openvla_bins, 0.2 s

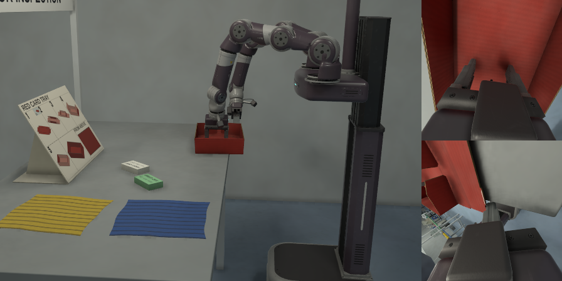R 126 -55 2434, -1 93 -36, 0 36 93, 0. L 24 6 2139, -1 87 50, 100 2 -3, 69. Base. Camera 580, 1 -97 -26

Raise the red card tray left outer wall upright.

128 113 121 128 128 128 0 128 128 128 128 128 128 190 128 128 128
